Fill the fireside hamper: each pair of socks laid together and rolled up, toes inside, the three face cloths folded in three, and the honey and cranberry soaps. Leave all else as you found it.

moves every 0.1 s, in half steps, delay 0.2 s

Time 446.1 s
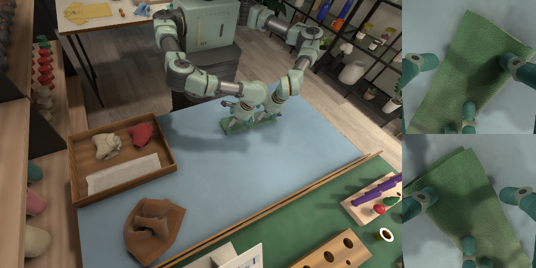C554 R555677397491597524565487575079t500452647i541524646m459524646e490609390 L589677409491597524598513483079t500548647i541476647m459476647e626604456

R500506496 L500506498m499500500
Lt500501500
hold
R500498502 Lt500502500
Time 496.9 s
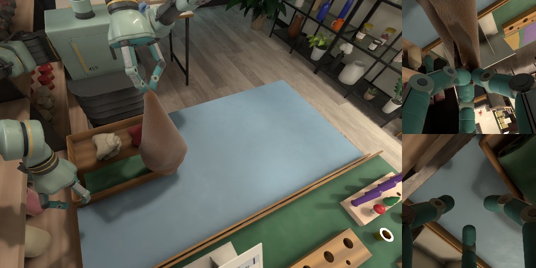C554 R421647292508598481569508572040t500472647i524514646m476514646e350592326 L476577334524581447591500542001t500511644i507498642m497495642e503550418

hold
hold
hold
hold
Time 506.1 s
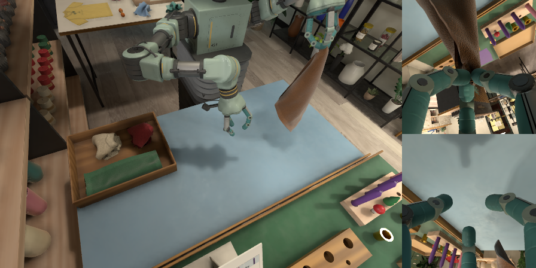C554 R545645362534592481552498585044t500470647i526515647m474515647e458599389 L603577393523581446592500540001t500511644i507498642m497495642e631550477

R487490543495474476500
R487490543495474476500
R491490544494474474500t500497500i503501500m498502500
R499492548494474472500
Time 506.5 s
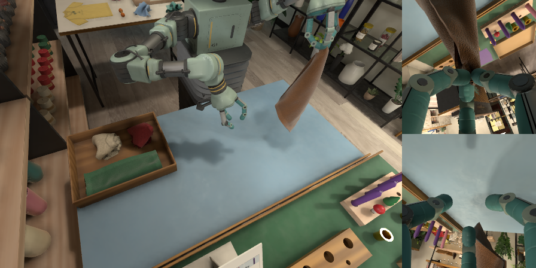C554 R543643370551585485537494593044t500470647i526515647m474515647e446605392 L603577393523581446592500540001t500511644i507498642m497495642e631550477

R507494552494476470500t500498500i502501500m498501500
R513496555496478470500
R513496555496478470500
R515496553496478468500
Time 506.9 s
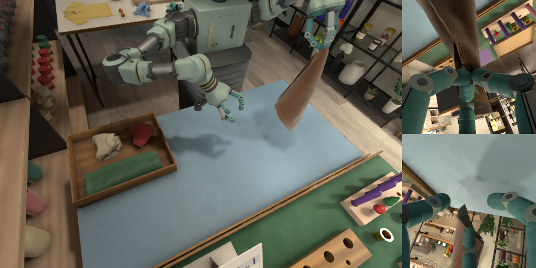C554 R543642379567573491521493598049t500467647i528516647m472516647e437611396 L603577393523581446592500540001t500511644i507498642m497495642e631550477

R515494553496478468500
R515496553496478468500
R515496555494478468500
R515496553494478468500
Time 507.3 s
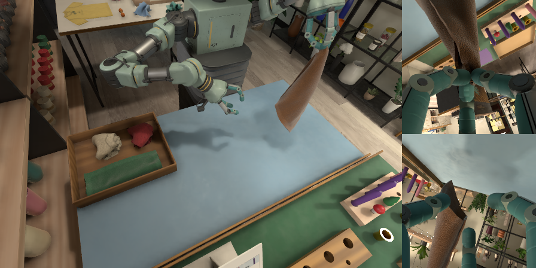C554 R546641388581559500506493600050t500467647i528516647m472516647e431617400 L603577393523581446592500540001t500511644i507498642m497495642e631550476

R515496555494478468500
R515496555496478470500
R515496551496480472500
R512496535497486480500
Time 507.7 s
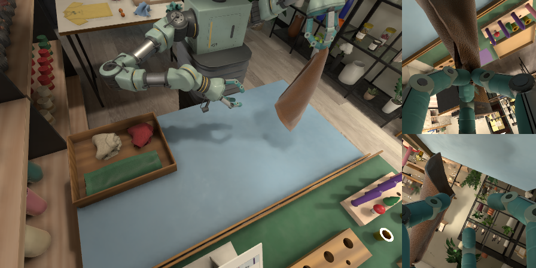C554 R549640397590544508493496600050t500467647i528516647m472516647e427624403 L603577393523581446592500540001t500511644i507498642m497495642e631550476

R507496518
hold
hold
hold
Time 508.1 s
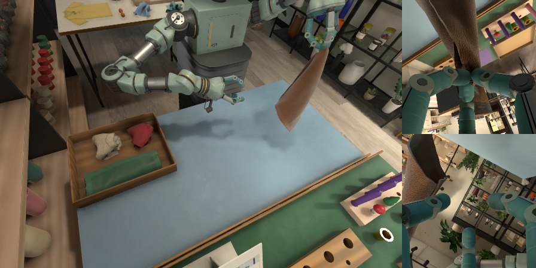C554 R551639403594531516483500599050t500467647i528516647m472516647e427629405 L603577392523581446592500540001t500511644i507498642m497495642e631550476

R479498483501508510500t500504500i496498500m504498500 L475500515500498502500
R456500461503514520500t500504499i495497499m505497499 L450500525502496504500
R439498446502518528500t500514495i483490493m517490493e467446514 L432502534502494504500
R435500444502518530500t500503499i496498499m504498499e469452514 L430500536502494504500
R437498444502520530500t500510497i488493495m512493495 L430504536502494504500
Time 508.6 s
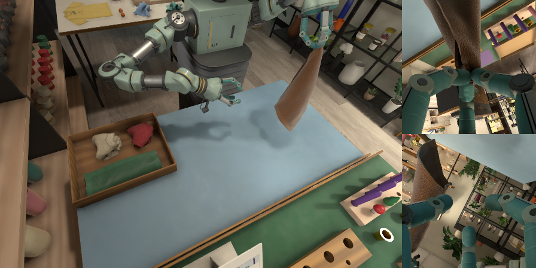C554 R546640399592538512488498599041t500471646i525514646m475514646e425626406 L598578395523582447591501542001t500511644i507498642m497495642e630549476

R439500444504520532500t500495503i507504504m493504504 L432502534504494506500
R441500445504520532500 L432504534504492506500
R441500445502518532500 L432502534504492506500
R439500444502520530500i504502501 L432502534502494506500
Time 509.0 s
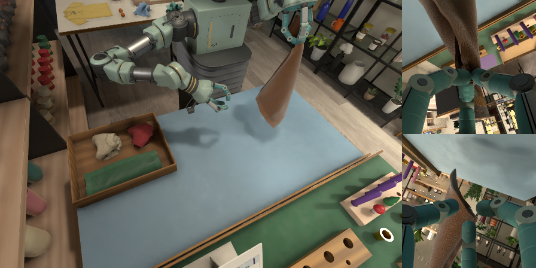C554 R534641388584555502501494600028t500476645i518510644m482510644e419618409 L585578401523583449589503545001t500511644i507498642m497495642e625546474

R443500445502518530500 L432502534502494506500
R461500450504518528500 L430506532502494506500
R481500455505514524500 L428510530504494504500
R496500460505514522500 L428510526504496504500
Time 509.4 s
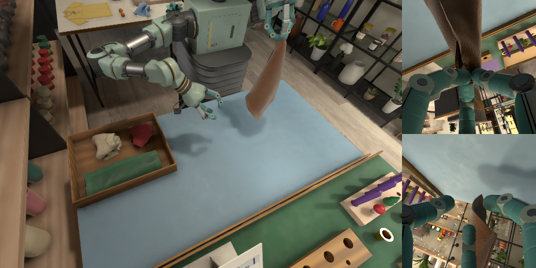C554 R523642377572569494514494599039t500472647i524514647m476514647e418614410 L572579407522585451587506549001t500511644i507498642m497495642e618544472

R498500460505514522500 L428510526504496506500
R498500462507514524500 L428510526504496506500
R498500462507512524500 L428512528504496506500
R498500460507512522500 L428512526504496504500
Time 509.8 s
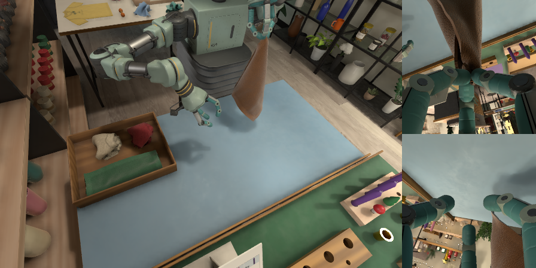C554 R521643369560579491524493597039t500472647i524514647m476514647e423611405 L558582411521586454585507552001t500511644i507498642m497495642e610542469

R498500460505512522500 L426510526504496506500
R498500460505514522500 L426510526504494506500
R498500462505514522500 L426510528504494506500
R498500462507514522500 L428512528504496504500
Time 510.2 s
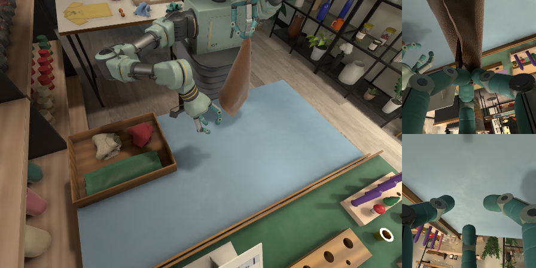C554 R520644361548587491532492594039t500472647i524514647m476514647e431608400 L545584415520588457583508555001t500511644i507498642m497495642e600541465

R498500462505512522500 L436512524504496504500
R500498474503508516500 L473520508504498504500
L518528493506498504500
L551534481
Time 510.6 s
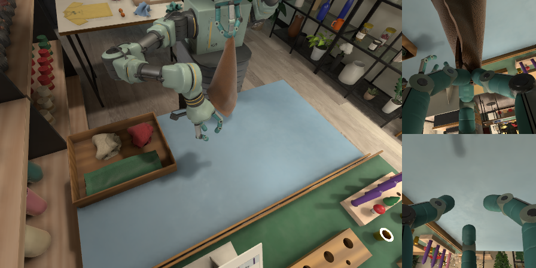C554 R519644354534593491540494591039t500472647i524514647m476514647e439604395 L532587420519590460581509558001t500511644i507498642m497495642e590541462

L561534479506500502500
L559534479504500502500
L557536481506500502500
L555536481504500502500
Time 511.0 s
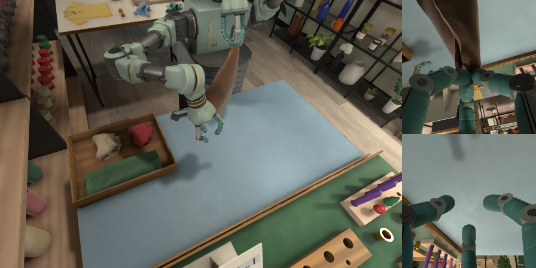C554 R519644353532594491541494591039t500472647i524514647m476514647e441603394 L540593416517591463581509558001t500511644i507498642m497495642e595546459

L555536481506500502500
L555536481506500502500
L553540483506500502500
L551542485508500504500
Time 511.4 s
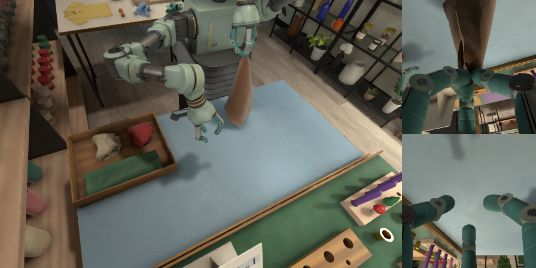C554 R519644353533594491541494591039t500472647i524514647m476514647e441603394 L550600412516593466581508558001t500511644i507498642m497495642e605551457

L549544485508500504500
L549542485508500504500
L551542485508500502500
L551542485508500502500
